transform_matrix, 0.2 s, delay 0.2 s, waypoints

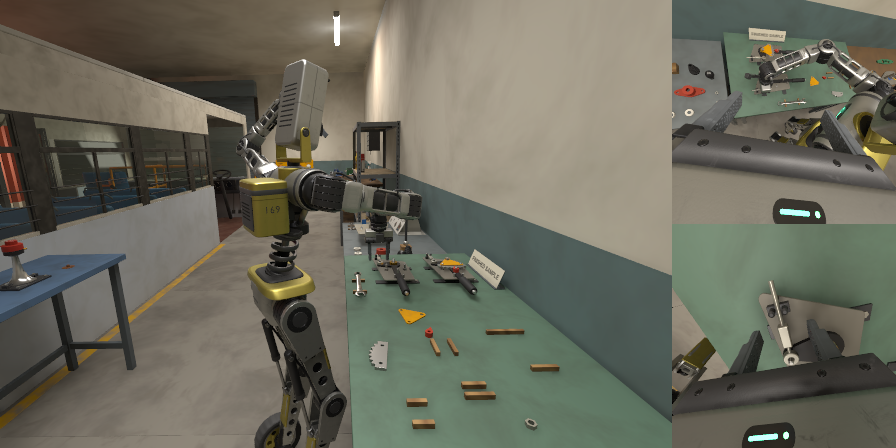R 428 55 50, 0 0 -100, 86 -50 0, 62. L 257 236 572, 37 -61 -70, -77 -62 14, 110. Base. Camera -369 -999 495, 48 85 -22, 87 -49 -2
right matrix: 0.502 0.865 0.000 0.428 0.865 -0.502 -0.005 0.055 -0.004 0.002 -1.000 0.050; gripper: 0.062
left matrix: 0.515 -0.773 0.369 0.257 -0.489 -0.619 -0.614 0.236 0.704 0.136 -0.697 0.572; gripper: 0.110
base: 0.000 0.000 0.000

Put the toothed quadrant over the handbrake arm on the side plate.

right matrix: 0.505 0.859 0.088 0.434 0.859 -0.510 0.045 0.005 0.084 0.053 -0.995 0.100
left matrix: 0.515 -0.774 0.370 0.257 -0.489 -0.619 -0.614 0.235 0.704 0.135 -0.697 0.572
base: 0.001 0.000 0.000
